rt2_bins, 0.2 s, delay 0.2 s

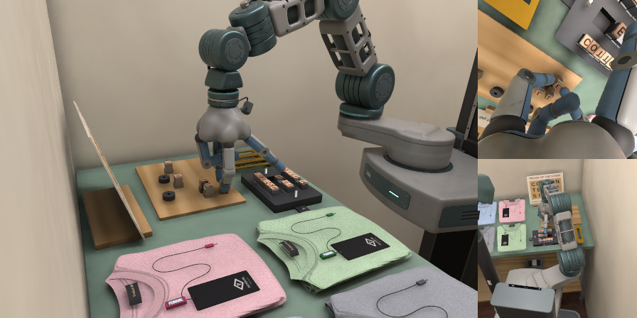R 553 50 40, 0 0 -100, -6 100 0, 21, tips 0 -20 157, 126 0 136, 0 20 157, 23 0 98. Base. Camera 650 702 353, -18 -91 -37, -98 19 2

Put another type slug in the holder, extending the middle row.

0 128 128 128 128 128 128 241 128 130 128 128 128 128 128 126 128 128 128 128 128 128 128
